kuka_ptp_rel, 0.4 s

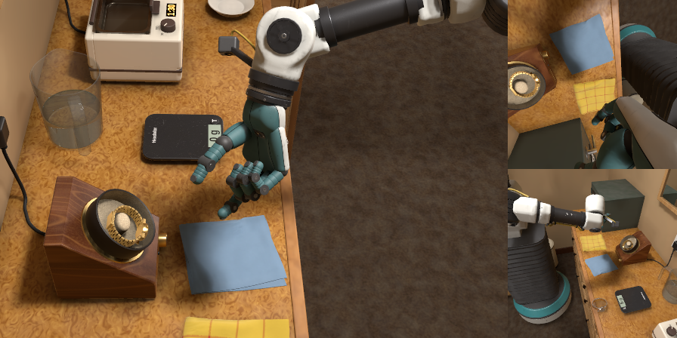R joints -12 126 93 -15 58 -50, 521 -296 245, 65 69 -32, -45 2 -89, 40, tips 15 9 124, 15 85 126, 6 43 74, -10 40 66, -22 39 60. Torso joints 261. Camera 540 274 917, -8 -67 -74, -100 5 7

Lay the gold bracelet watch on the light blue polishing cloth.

PTP_REL {A1 -4.47, A2 -0.61, A3 -0.83, A4 9.73, A5 -3.92, A6 18.30}
GRIP(40.2)
